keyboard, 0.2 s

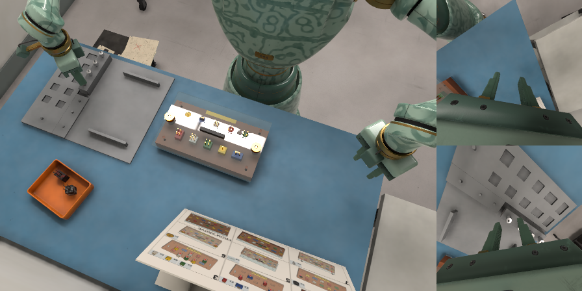R -401 771 541, 0 100 0, -47 0 88, 34. L 331 707 247, 0 100 1, 47 1 -88, 40. Base. Camera 1671, -1 92 39, 100 1 0

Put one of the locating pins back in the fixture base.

R> a2 f15 x9
